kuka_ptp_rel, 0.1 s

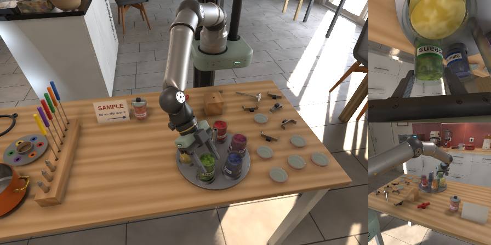R joints 33 65 19 53 26 49 -81, 784 -199 100, 49 41 -77, -64 77 0, 58. Torso joints 513. Base. Camera 1168 -326 667, -71 10 -70, 15 99 -2

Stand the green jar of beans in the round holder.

PTP_REL {A1 0.03, A2 0.41, A3 0.10, A4 0.06, A5 0.01, A6 -0.39, A7 -0.29}
GRIP(45.7)
